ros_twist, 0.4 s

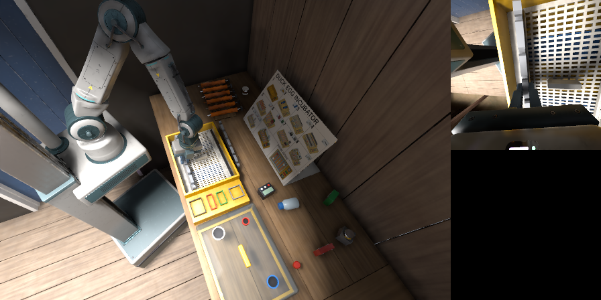R 256 -251 73, -20 13 -97, 88 -40 -24, 11. Base. Camera 24 -708 881, 40 38 -83, 69 -73 0

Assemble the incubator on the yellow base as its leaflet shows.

twist: {linear: {x: -0.012, y: 0.004, z: -0.007}, angular: {x: -0.19, y: -0.39, z: 0.00}}
gripper: {position: 0.000}
cmd_vel: {linear: {x: 0.000, y: 0.000}, angular: {z: 0.000}}
